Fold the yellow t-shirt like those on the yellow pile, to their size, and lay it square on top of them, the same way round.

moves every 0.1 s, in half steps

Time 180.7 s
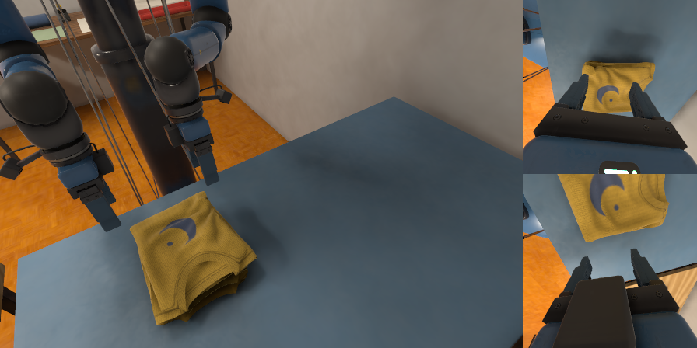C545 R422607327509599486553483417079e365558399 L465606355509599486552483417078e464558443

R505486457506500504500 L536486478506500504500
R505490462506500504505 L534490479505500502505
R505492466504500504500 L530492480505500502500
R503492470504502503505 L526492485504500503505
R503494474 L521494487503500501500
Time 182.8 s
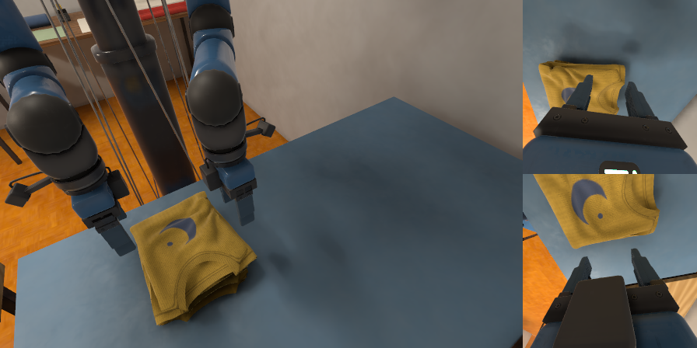C545 R432610319503600495553494415075e378558383 L484611330503600496553495416058e470552412

R520532513503500501496 L521536456503500501493
R517536512503498501500 L517540462504500503500
R514536511505500502497 L514542466501500502493
R513536507 L512544474501500502500
R510536506503500501496 L508544480503500501493
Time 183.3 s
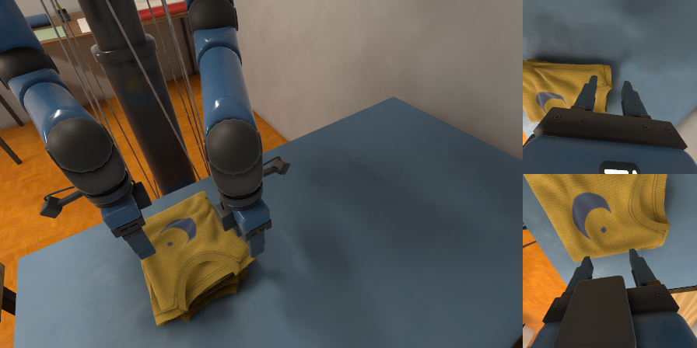C545 R436620322501600498553498415068e381558381 L489622320501600499553498416044e474544397

R507532505 L504538487503500501500
R504526504503500501496 L502532490501500502493
R502520504 L502524495
R501512502 L501514497
L500506500500500500500
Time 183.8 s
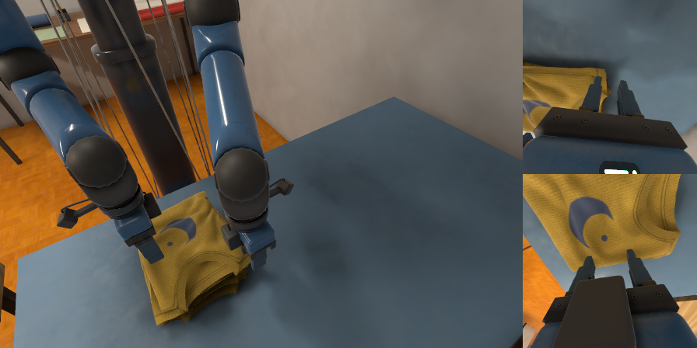C545 R438626323500600500553500415060e382557380 L490630318500600500553500416030e476538389

R498502501
hold
R500500500
R500498500
L499498498e499506503
R500498500e498512501 Le497518508
